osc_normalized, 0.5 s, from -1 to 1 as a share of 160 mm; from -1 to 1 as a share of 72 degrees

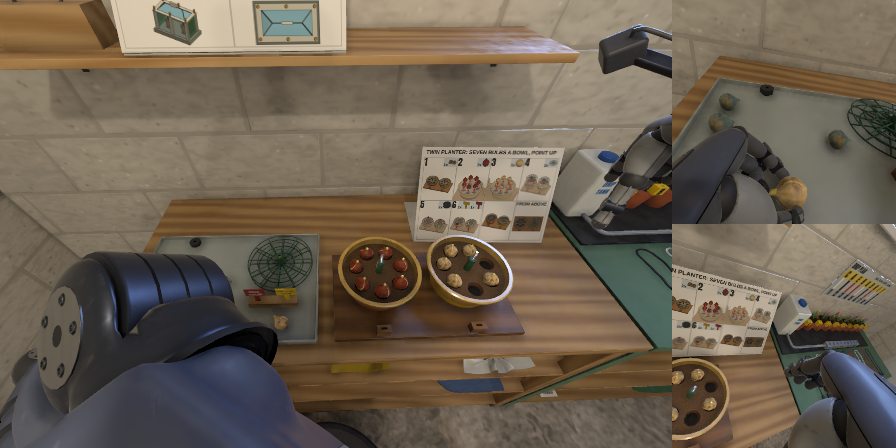R 553 -27 462, 0 0 -100, 100 0 0, 96, tips 15 -12 123, 21 106 124, 4 106 125, -13 107 122, -28 104 102. L 32 554 43, 63 -36 -69, -50 -87 -1, 15, tips 15 -26 124, 15 -69 125, 7 -43 67, -10 -41 60, -21 -40 54. Base. Head 43 47. Camera 108 55 699, 49 46 -74, 68 -73 0

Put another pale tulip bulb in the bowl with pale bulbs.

[0.000, 0.000, 0.000, 0.000, 0.000, 0.000, -1.00, 0.000, 0.000, 0.000, 0.000, 0.000, 0.000, 0.000, 0.000, 0.000, 0.000, 0.000, 0.000, 0.000, 0.000, 0.000, 0.350, -0.230, 0.265, 0.114, 0.004, -0.294, 0.99, 0.000, 0.000, 0.000, 0.000, 0.000, 0.000, 0.000, -0.007, -0.025, 0.001, -0.008, -0.018, -0.005, -0.012, -0.020, 0.000, 0.000, 0.000, 0.000, 0.000]
